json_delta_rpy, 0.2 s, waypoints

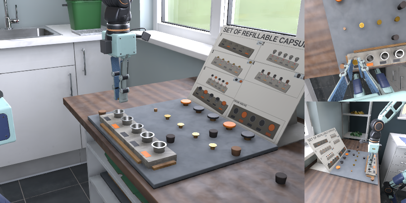R 436 50 101, 0 0 -100, -1 -100 0, 18. Camera -34 -797 424, 53 77 -34, 82 -57 0

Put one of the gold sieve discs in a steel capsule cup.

{"arm": {"position": {"x": -8.9, "y": 1.3, "z": -22.0}, "rotation": {"roll": -0.1, "pitch": 0.1, "yaw": 0.4}, "grip": 0.11}}
